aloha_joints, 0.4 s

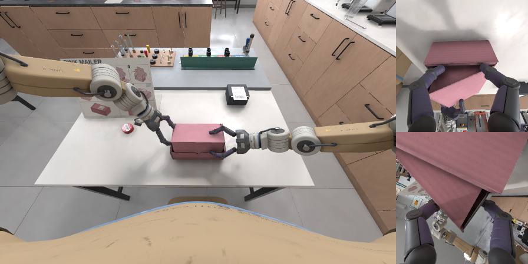R joints 74 45 -123 107 10 9 -56, 360 -60 109, 17 90 -40, -92 0 -39, 64, tips 0 -44 146, 0 37 147. L joints 98 28 -121 95 -38 13 -20, 411 118 97, -1 -44 -90, 100 0 -1, 70, tips 0 44 146, 0 -43 146. Torso joints 515. Base. Head 0 56. Camera 91 0 592, 56 0 -83, 0 -100 0
[1.702, 0.482, -2.105, 1.655, -0.658, 0.234, -0.344, 0.56, 0.000, 0.044, 0.146, 0.000, -0.043, 0.146, 1.297, 0.782, -2.143, 1.859, 0.174, 0.163, -0.977, 0.51, 0.000, -0.044, 0.146, 0.000, 0.037, 0.147, 0.515, 0.000, 0.000, 0.000, 0.002, 0.976]

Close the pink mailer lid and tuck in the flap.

[1.782, 0.568, -2.084, 1.769, -0.721, 0.219, -0.268, 0.09, 0.000, 0.016, 0.140, 0.000, -0.004, 0.136, 1.328, 0.763, -2.110, 1.827, 0.035, 0.256, -0.691, 0.52, 0.000, -0.042, 0.146, 0.000, 0.041, 0.147, 0.515, 0.000, 0.000, 0.000, 0.002, 0.975]
